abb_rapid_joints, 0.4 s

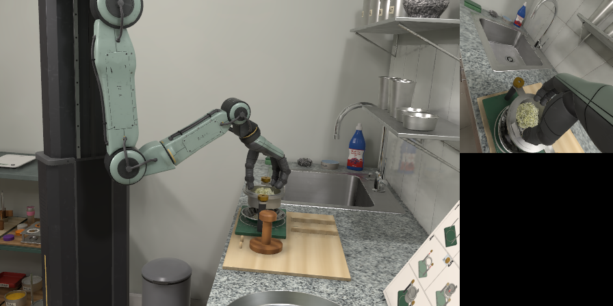R joints -72 -2 123 4 -84 -5, 191 442 1051, 0 0 -100, 21 98 0, 68, tips 19 13 149, 27 99 150, 5 100 150, -16 93 146. Torso joints 833. Base. Camera 1224 -585 1466, -74 63 -22, 64 77 5
MoveAbsJ [-71.8,-2.2,122.8,3.7,-83.9,-5.2], vmax, fine, tool0;
g_MoveTo 67.8;
Set_thumb [19.4,12.5,148.8];
Set_index [27.4,98.9,150.4];
Set_middle [5.1,100.0,149.8];
Set_ring [-15.8,93.4,145.5];
Set_torso [833.4];
Set_base [0.0,0.0,0.0];

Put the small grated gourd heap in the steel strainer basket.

MoveAbsJ [-71.7,-1.5,123.2,3.8,-85.1,-5.2], vmax, fine, tool0;
g_MoveTo 70.4;
Set_thumb [19.4,11.3,148.7];
Set_index [27.4,100.2,150.1];
Set_middle [5.1,100.7,149.4];
Set_ring [-16.4,108.7,144.2];
